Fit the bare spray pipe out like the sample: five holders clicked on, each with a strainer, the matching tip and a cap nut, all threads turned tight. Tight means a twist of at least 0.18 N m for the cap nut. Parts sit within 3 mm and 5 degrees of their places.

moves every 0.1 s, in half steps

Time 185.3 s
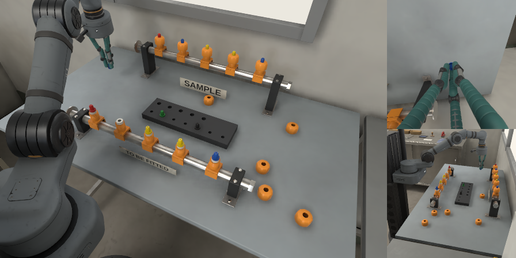C545 R421628474500600509401502484011e419558408

R522424436e503428441
R526432421
R529446411
R534460406
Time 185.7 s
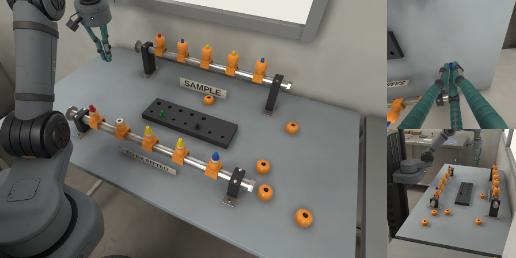C545 R426613457500599510401502484010e420541391

R535478401
R535494398
R534500396
R537502397
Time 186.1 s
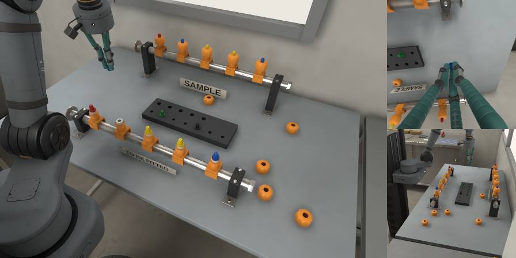C545 R434610435500599510401502484010e421530371

R539502397
R536502395
R536502395
R537502397
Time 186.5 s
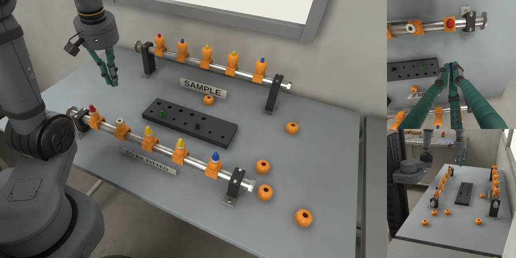C545 R441610413500599510401502483010e420526351

R537502399e483502432
R535502401e478506439
R528500417e475506457
R522500436e462504488
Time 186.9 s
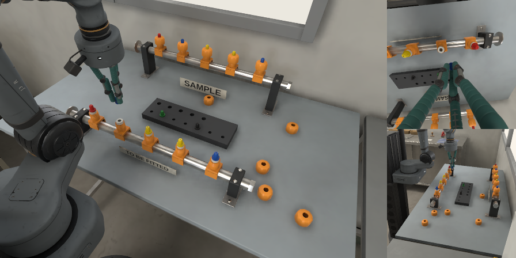C545 R449610392500599510401502483010e415527337

R516502461e465500507
R507502481e481498511
R505502491
hold
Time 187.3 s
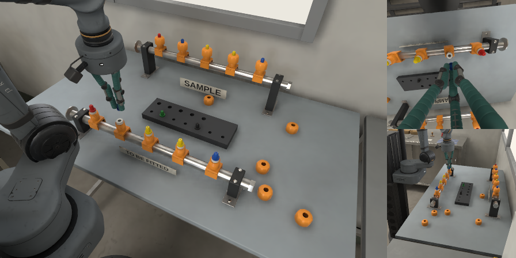C545 R451610386500600509401501484010e410527338

hold
hold
hold
hold
hold
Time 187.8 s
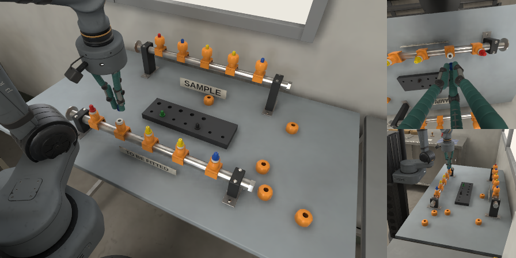C545 R451610386500600508401501483010e410527338

hold
hold
R497504494496500501500
R494510489494500501500e495498509
R492520487490500500500e492496515
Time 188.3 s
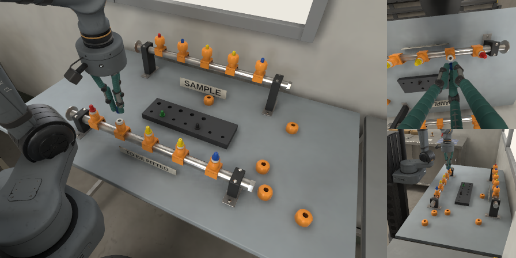C545 R450611385499600505401500484010e410527339

R492526485488500500500e495496519
R496524488492500499500e496498515
R499520496e497498509
R500514498e497498509
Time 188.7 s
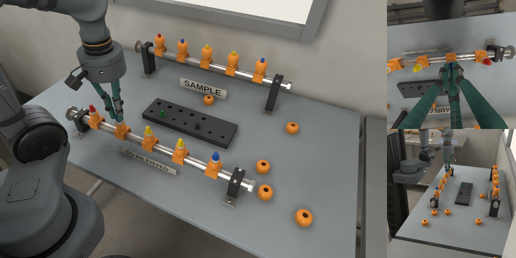C545 R449617383500600500401500483010e409526342

R500510500
R500506500
R500504500
hold
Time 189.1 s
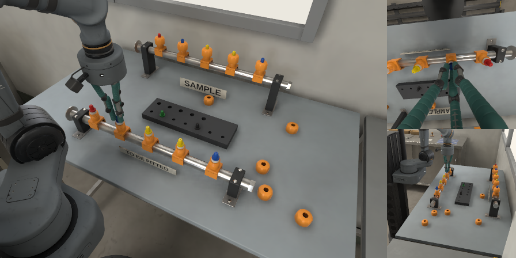C545 R449618383500600501401500483010e409526343

hold
R500502500500500500512
hold
hold
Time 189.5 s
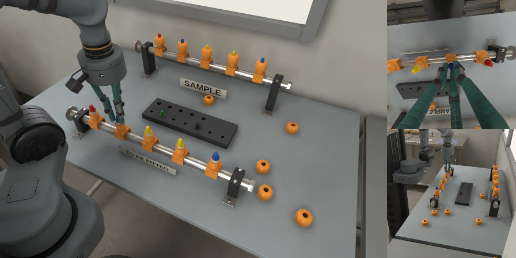C545 R449618383500600501401500483021e409526343

hold
hold
hold
R500494500
R500482500e490500503
